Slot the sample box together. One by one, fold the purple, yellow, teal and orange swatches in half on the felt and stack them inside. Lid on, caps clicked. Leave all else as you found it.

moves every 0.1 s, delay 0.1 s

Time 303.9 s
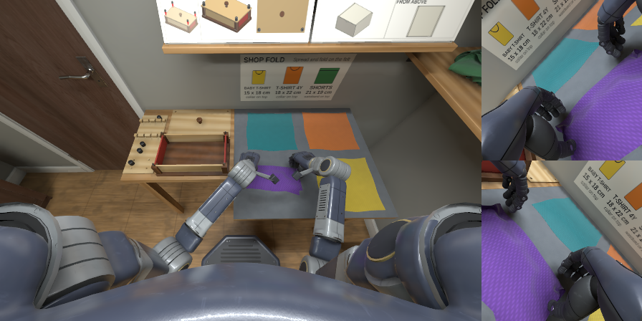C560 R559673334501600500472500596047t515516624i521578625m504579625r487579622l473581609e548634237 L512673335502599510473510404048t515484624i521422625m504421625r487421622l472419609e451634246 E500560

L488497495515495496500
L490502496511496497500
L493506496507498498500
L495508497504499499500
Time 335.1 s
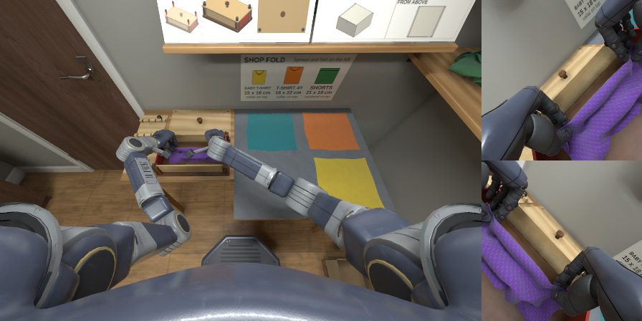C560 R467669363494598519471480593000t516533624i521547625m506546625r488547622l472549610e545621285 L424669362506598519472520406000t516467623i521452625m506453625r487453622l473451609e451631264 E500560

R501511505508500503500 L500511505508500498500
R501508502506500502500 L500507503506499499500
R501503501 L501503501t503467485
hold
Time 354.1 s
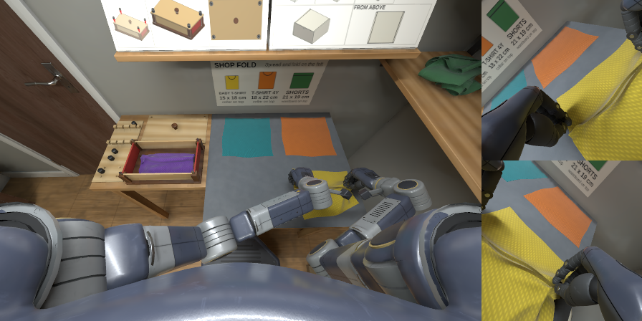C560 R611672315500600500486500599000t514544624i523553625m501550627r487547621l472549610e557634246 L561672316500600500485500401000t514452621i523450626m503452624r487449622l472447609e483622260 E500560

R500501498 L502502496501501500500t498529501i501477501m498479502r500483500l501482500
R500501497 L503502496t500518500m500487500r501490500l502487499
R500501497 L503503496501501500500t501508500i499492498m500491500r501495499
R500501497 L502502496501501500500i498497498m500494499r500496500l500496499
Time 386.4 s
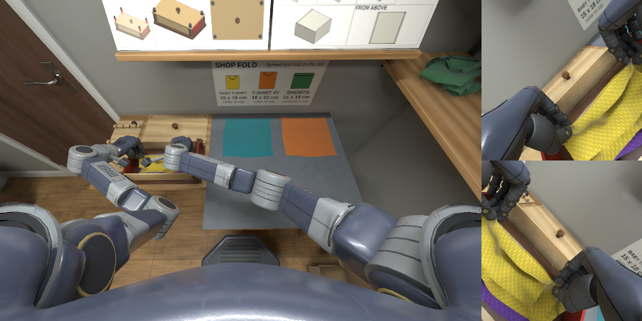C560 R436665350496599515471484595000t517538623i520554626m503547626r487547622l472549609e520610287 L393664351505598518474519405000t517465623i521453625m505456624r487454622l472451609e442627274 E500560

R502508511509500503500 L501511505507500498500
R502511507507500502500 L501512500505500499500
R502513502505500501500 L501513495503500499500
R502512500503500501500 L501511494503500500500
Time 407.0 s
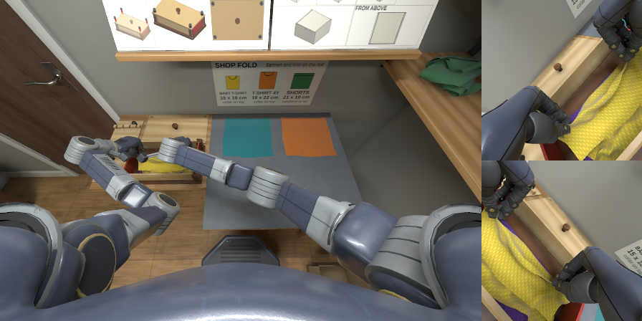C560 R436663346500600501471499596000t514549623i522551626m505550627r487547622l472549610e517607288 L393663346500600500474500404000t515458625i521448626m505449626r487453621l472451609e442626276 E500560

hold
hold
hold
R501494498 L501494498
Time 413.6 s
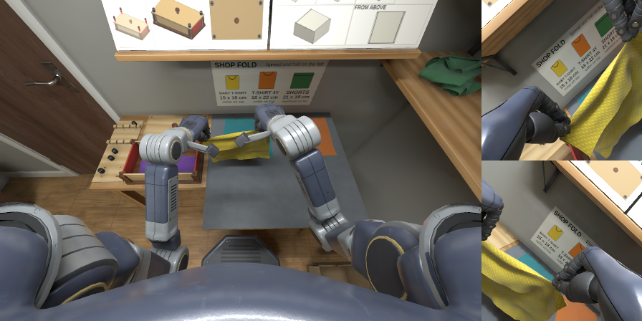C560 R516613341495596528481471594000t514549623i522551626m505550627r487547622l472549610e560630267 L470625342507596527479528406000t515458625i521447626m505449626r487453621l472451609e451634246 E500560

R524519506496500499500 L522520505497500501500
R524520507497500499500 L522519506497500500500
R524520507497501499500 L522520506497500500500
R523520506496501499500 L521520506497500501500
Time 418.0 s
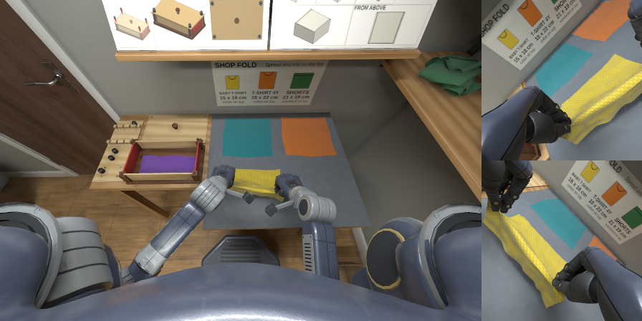C560 R536661304499600504480496598000t514549623i522551626m505549627r487547622l472549610e535618201 L489661312501600503479504402000t516458625i522448626m505449626r487453621l472451609e429631231 E500560

R500513481499500500500l500499500 L500507485498501500500
R499513481498500500500 L501507485
R500512483t501494502i499500500m499501499r500504500l500502500 L500507485498500500500
R500509486499500499500l500504500 L500505488
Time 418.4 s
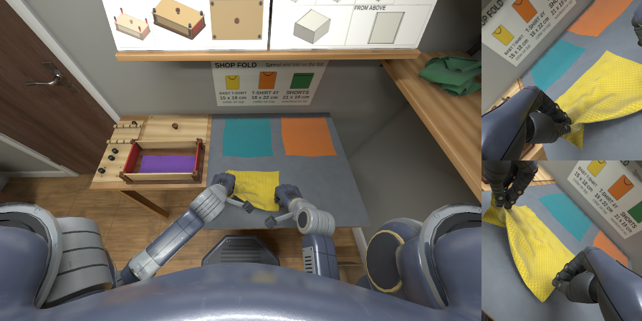C560 R536667296500600501480499598000t514549623i522551626m505549627r487547622l472549610e534612194 L489664306501600501478502402000t515458625i522448626m505449626r487453621l472451609e425629229 E500560

R500507490m499501499 L500504492
R500506496499500500500t501498500i499496498 L501505497
R500505501t501499499 L500506501499500501500
R500506503t501501499 L500509505
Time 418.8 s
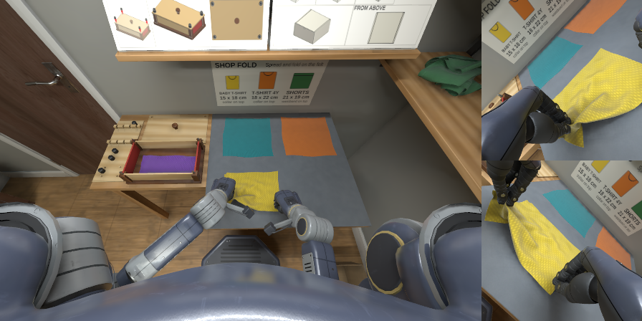C560 R536670292500600500480500598000t514547623i522553626m504550626r487551622l472553610e535609191 L489666303501600500478500402000t515458625i522448626m505449626r487453621l472451609e423628227 E500560

R500508504t501502499i499495499m499499499 L500511507500500500500
R500509504t501500500i499496499m499500500 L500512507
R500509505t501498500i500496499 L500512507
R501509505t501497500i500498499m500501500 L500512507
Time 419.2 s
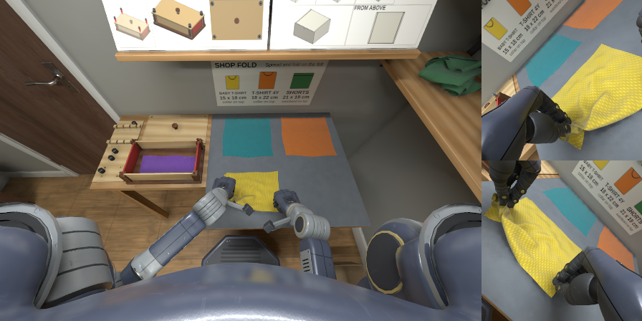C560 R535673294500600500480500598000t514547623i522552626m503550626r487551622l472553610e535611193 L489671306500600500478500402000t515458625i522448626m505449626r487453621l472451609e424629228 E500560

R501509504t501497500 L500512506
R500509504t501499500 L500513506
R500508504t501502499i500501500 L501512506
R500507503 L501509506
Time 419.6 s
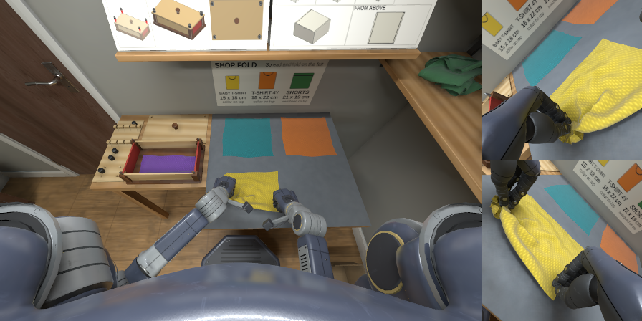C560 R536678296500600500480500598000t513542623i522549625m503551626r487551622l472553610e536614195 L489677309500600500478500402000t515458625i522448626m505449626r487453621l472451609e426629228 E500560

R500505502 L500506504
R500502501m500499499 L499503501
Rt503515494i500494497m501491497r500496500l501496500 L499501500
Rt505528487i498486493m501488495
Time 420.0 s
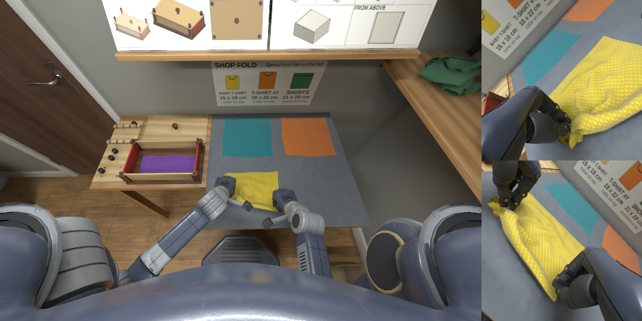C560 R536679297500600500480500598000t512543623i522549625m503551625r487551622l472553610e536615196 L489679310500600500478500402000t516458625i522448626m505449626r487453621l472451609e427630229 E500560

Rt506534482i498483491m502487494
Ri498485492
Rt509531483i500485492
R500500500t508530484m501485493 L501500499
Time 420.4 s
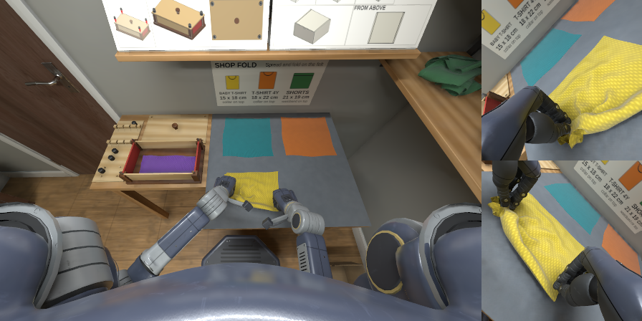C560 R536679297500600500480500598000t511548622i520546624m505552627r487547622l473549610e536615197 L489679310500600500478500402000t516458625i522448626m505449626r487453621l472451609e427630229 E500560

Rm500484492 L501500500
Rt507530484 L501500500
hold
hold
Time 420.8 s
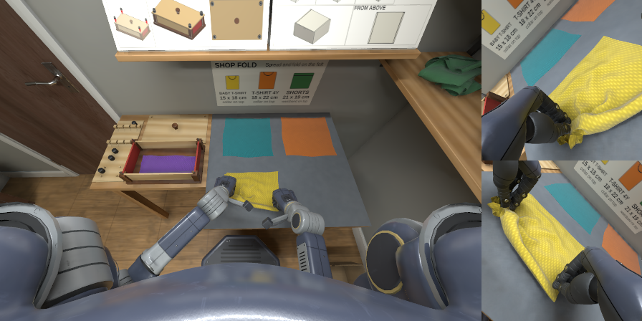C560 R536679297500600500480500598000t512549622i521546624m503552628r487547622l473549610e536615197 L489679310500600500478500402000t515458625i522448626m505449626r487453621l472451609e427630229 E500560

hold
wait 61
R500495502 L500496502
R501490506501500500500 L500492504501500500500
R501484510502500500500 L500487507
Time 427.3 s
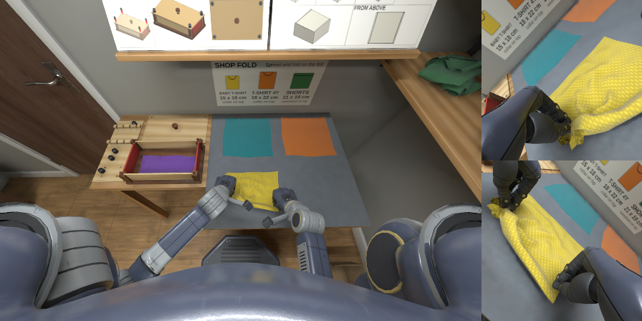C560 R536678298500600500480500598000t512550622i521546624m503551628r487547622l473549610e536615197 L489678311500600500478500402000t516458625i522448626m505449626r487453621l472451609e427630229 E500560

R500479512 L500484509502500500500
R500477513501500501500 L500483509502500499500
R500477513502500501500t503494502i500504501m501499498r500504500l500504500 L500483509502500499500
R500477513t503493502i501504502e499508512 L500482510
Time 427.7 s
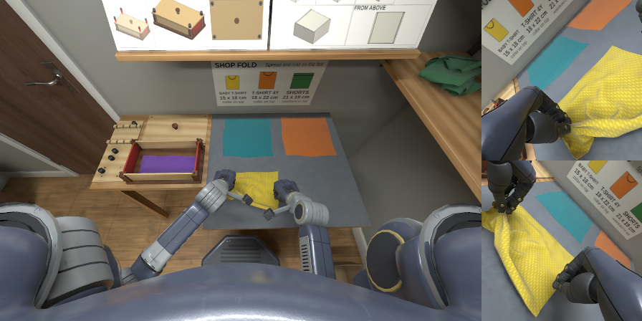C560 R536669304499600503480497598000t512550622i521546624m503552628r487547622l473549610e536618200 L489671315501600503478503402000t516458625i522448626m505449626r487453621l472451609e429631230 E500560

R501477513502500500500t502493501i501504501m501499498 L500482510502500500500
R500477513t502498499i501500500 L500483510
R500477513502500500500t502499500m500498499 L500483510502500500500
R501477513502500500500t502500500m500498499 L500483509
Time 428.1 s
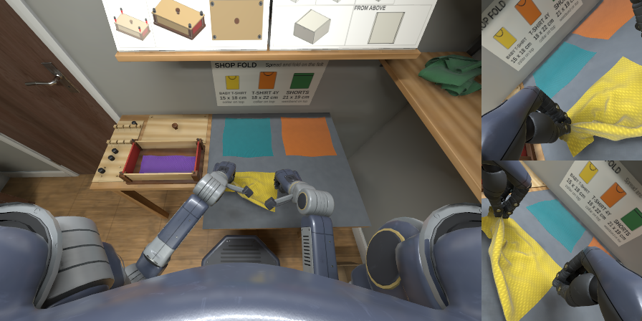C560 R536659310500600505480495598000t512547622i522550625m503553627r487551622l473553610e537622205 L489664320502600505478505403000t516458625i522448626m505449626r487453621l472451609e433632232 E500560

R500478513502500501500 L500483509502500500500
R500478514t501499500i501500500 L500483510
R500479515501500501500m500498499 L500483511502500499500
R500479516502500500500 L500484512
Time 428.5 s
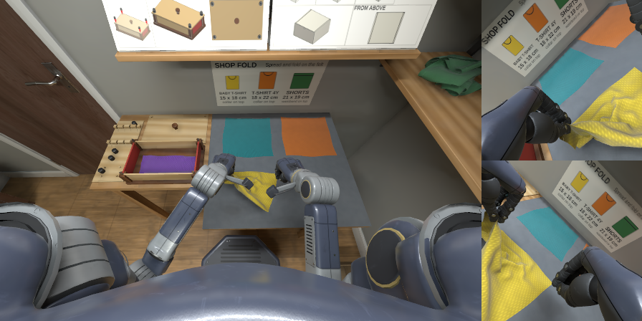C560 R536649316499600508480492598000t512547622i523549625m503553627r487551622l473553610e540627214 L489657325502600508478508403000t516458625i522448626m505449626r487453621l472451609e438633235 E500560

R500480517502500500500 L500485512502500500500
R500482518502500501500i500501501 L500485512502500500500
R500483519502500501500 L500485512502499500500
R500484520503500500500 L500486513503499499500
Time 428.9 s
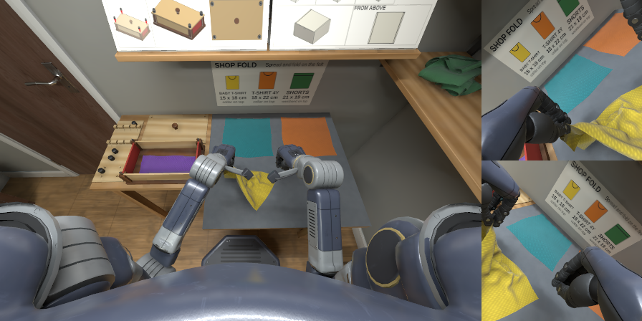C560 R536641324498599511480489597000t512547622i523550625m503552627r487551622l473553610e546632226 L489650330502599510478510403000t515458625i522448626m505449626r487453621l472451609e443634239 E500560

R500484520503500500500 L500487514503500499500
R500484520502500501500 L500487514
R500484520502500501500 L500487514502500500500
R500485520502500501500 L499487515503500500500
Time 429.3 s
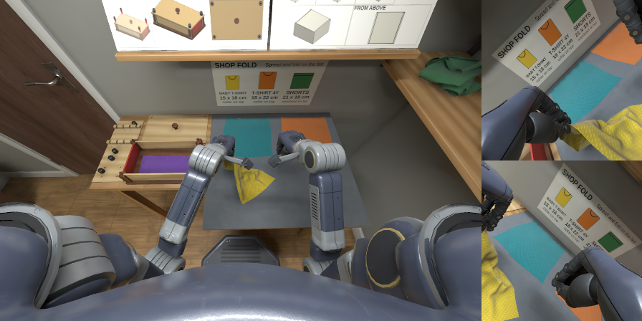C560 R536634334497599514480486597000t512547622i523550626m503552627r487551622l473553610e552634239 L489644337503599513479514403000t515458625i522448626m505449626r487453621l472451609e448634243 E500560

R500485520503500500500 L499488514503500499500
R500487516 L500490511502500499500
R500490511502500500500 L500492507
R500494505 L500495503501500500500
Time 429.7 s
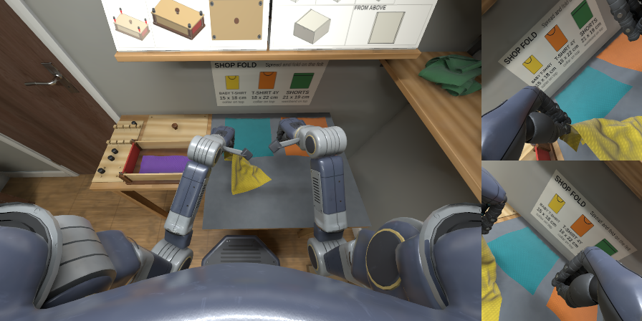C560 R536629342497599517480483597000t512547622i523550626m503552627r487551622l473553610e557633251 L489640343504599516479517404000t515458625i522448626m505449626r487453621l472451609e453634248 E500560

hold
hold
hold
hold
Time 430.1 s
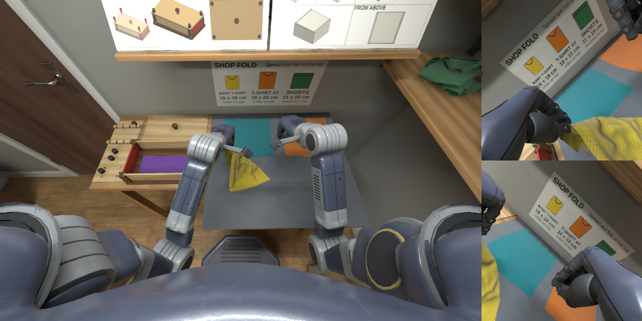C560 R536628343497598517481482596000t512547622i523550626m503552627r487551622l473553610e558633253 L489639343504598517479517404000t515458625i522448626m505449626r487453621l472451609e454633249 E500560

hold
hold
hold
hold
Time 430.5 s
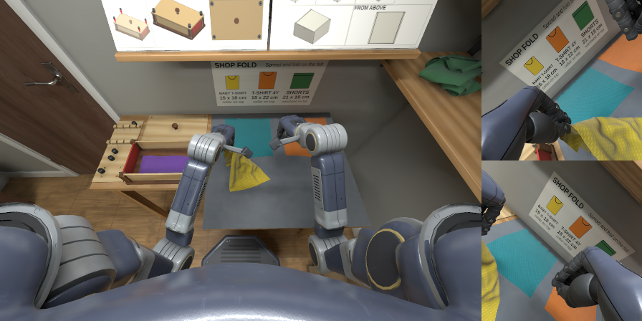C560 R536628343497598518481482596000t512547622i523550626m503552627r487551622l473553610e558633253 L489639343504598517479518404000t515458625i522448626m505449626r487453621l472451609e454633248 E500560

hold
hold
hold
Rt500499500
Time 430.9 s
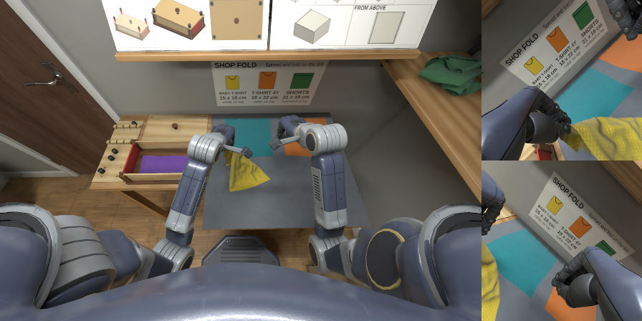C560 R536628343497598518481482596000t512547622i523550626m503552627r487551622l473553610e558633253 L489639343504598517479518404000t515458625i522448626m505449626r487453621l472451609e454633249 E500560

hold
hold
hold
hold
hold
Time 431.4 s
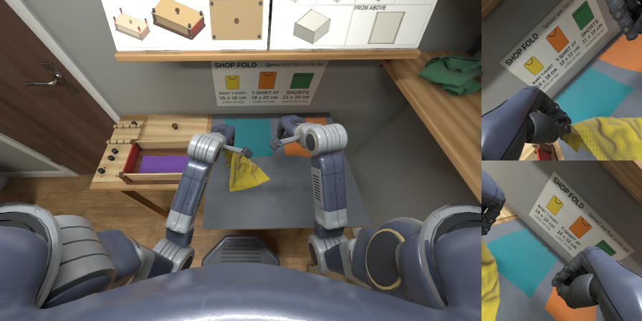C560 R536628343497598518481482596000t512546621i523550626m503552626r487551622l473553610e558633253 L489639343504598517479518404000t515458625i522448626m505449626r487453621l472451609e454633249 E500560

hold
hold
R500502498t500498501i500502501m500500499r500501500l499501500 L497496497499500500500
R500505498499500500500t500489502i501509502m499508501r500509501l498509501 L494494495498500500500
R499508497t500477502i501521502m499515501r500514501l499514501 L492496492497500501500
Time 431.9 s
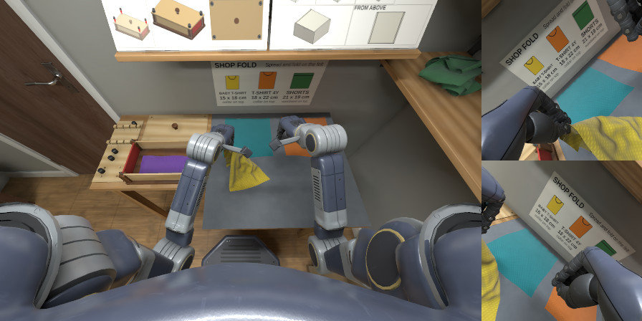C560 R536629342497598517481482597000t512546622i523551626m503553626r487552622l472553610e558633252 L488638343504599516479517404000t515458625i522448626m505449626r487453621l472451609e454633249 E500560

R499510496498500500500t500473501i501524501m500518501r500518500l500517500 L492501490497500501500
R499511495t501481500i500518500m501513499r501511499l501515499 L492508488497500501500
R500511495498500500500i499511499m501510499r501509499 L494514487497500501500
R500511496498500499500i498503499r500507500l501506499 L495517486497500500500
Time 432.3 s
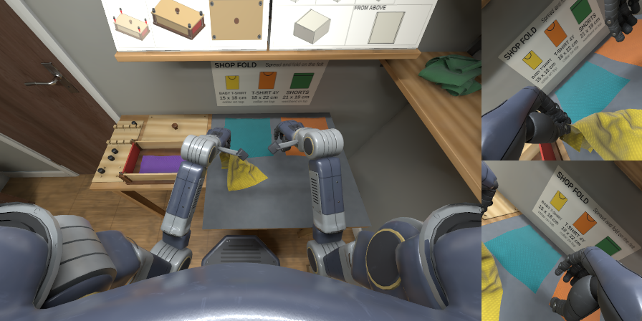C560 R536633341497599515481485597038t513520623i524574627m503571627r488569622l472572610e557633249 L485640338503599511479512403000t515458625i522448626m505449626r487453621l472451609e453634247 E500560

R499511496t501499501r500505500 L496517486497500500500
R499511496499500500500t501500501i499499499l500502500 L497517486
R499511496498500500500m501500499l500501500 L498517485499500501500
R500511496498500500500t501501500 L499516485499500501500
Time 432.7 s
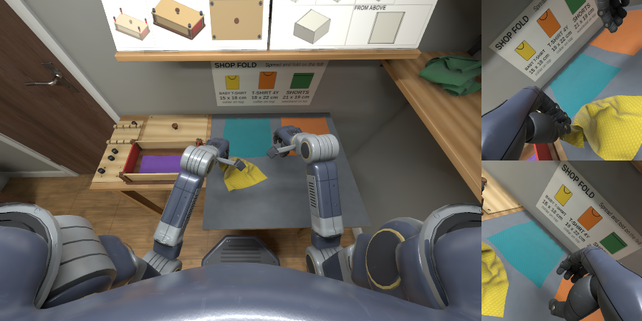C560 R536638340498599512481488597042t514518624i522575626m503575626r488575622l472577609e555634246 L483648333502600508479508403000t516458625i522448626m505449626r487453621l472451609e447634241 E500560

R499511495498499500500t501501500i499499499m501499499 L499516485499500500500
R499511496498500499500 L499516484499500500500
R499511496 L499516484498500500500
R499511496499500500500 L498516485
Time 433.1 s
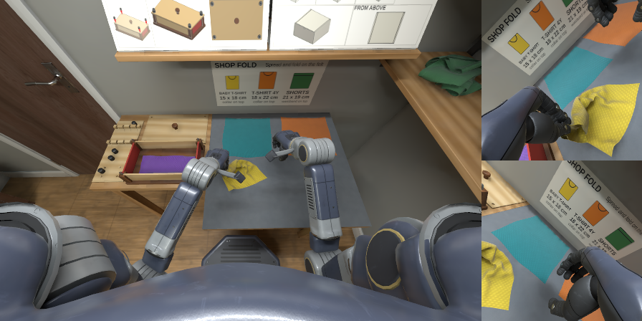C560 R535643338498600509480491598040t514519624i521574625m504574625r488575622l472577609e554634243 L483655326502600506479506403000t516458625i522448626m505449626r487453621l472451609e440633235 E500560

R500511496498500500500 L498516485499500500500
R500510496498500500500 L499516484499500500500e482496491
R500511496 L499516484499500500500
R500511496498500499500 L499516485499500501500
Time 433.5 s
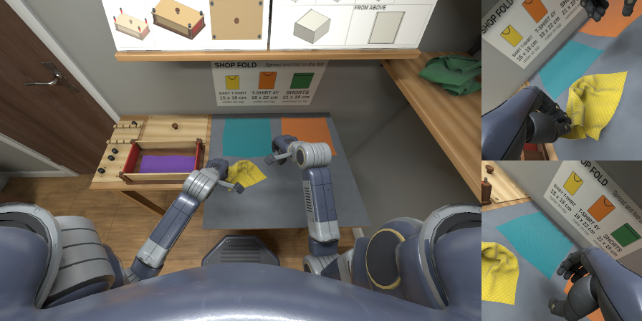C560 R535648337498600507480493598040t514519624i521574625m504574625r488575622l472577609e553634241 L482662320501600504479505402000t515458625i522448626m505449626r487453621l472451609e433631230 E500560

R500511495 L498516485498500501500
R499511496498500500500 L499516484
R500511496498500500500 L499516484499500500500
R500510496 L499517484499500500500
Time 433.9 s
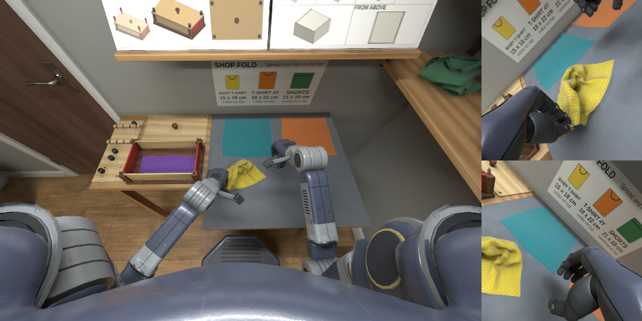C560 R535653335499600504480496598040t514519624i521574625m504574625r488575622l472577609e552634238 L482669313501600502479502402000t515458625i522448626m505449626r487453621l472451609e427629226 E500560

R499511496499500500500 L498516485499500500500
R499511496498500500500 L499512488499500500500
R500511496 L499508491499500500500t504462479i496523489
R500509496499500499500 L500505495t503475488i498513495m500502497r500493501l498494502
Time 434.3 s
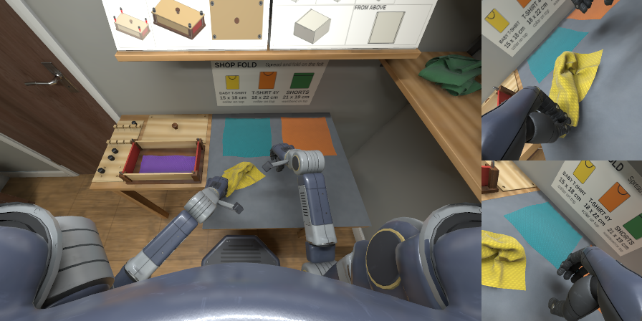C560 R535658334499600501480499598040t514519624i521574625m504574625r488575622l472577609e551634236 L481676308501600501479501402000t515458625i522448626m505449626r487453621l472451609e422627223 E500560

R500506497499500499500 L500501498t500501497i499492500m499488500r499484501l498485502
L500494500t499522500i500481500m499476502r500476500l499478501
L500487501t500525499i498478498m500479500r500483500l502479499
L500481502t500523500i499481498m500486499r501491499
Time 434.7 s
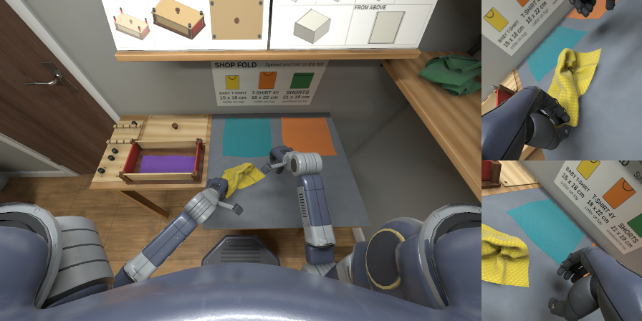C560 R535661333500600500480500598040t514519624i521574625m504574625r488575622l472577609e551633235 L481675307501600500479500402016t515467624i522437626m504433627r487435622l470434611e422626223 E500560

L500477504t500509499i499492499r501493500l502493499
L501479509t500501500i500499500m500499500
L502484514r500496500
L503489519
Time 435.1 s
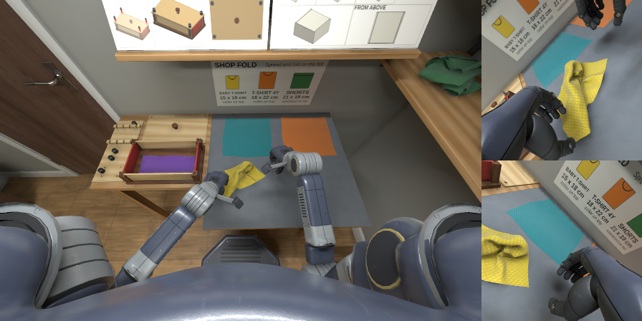C560 R535661333500600500480500598040t514519624i521574625m504574625r488575622l472577609e551633235 L481666311501600500479501402041t515481624i521425625m504425625r488426622l473424609e425628225 E500560

L504493523
L504495526
L504496525
L503497520
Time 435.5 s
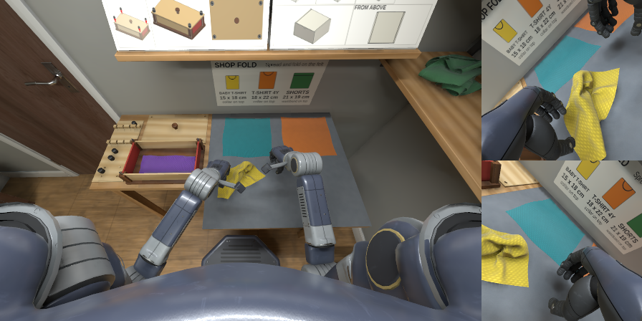C560 R535661333500600500480500598040t514519624i521574625m504574625r488575622l472577609e551633235 L483663321501600500478500402040t515481624i521426625m504425625r487425622l473424609e434632231 E500560

L502497513
L501498506
hold
hold
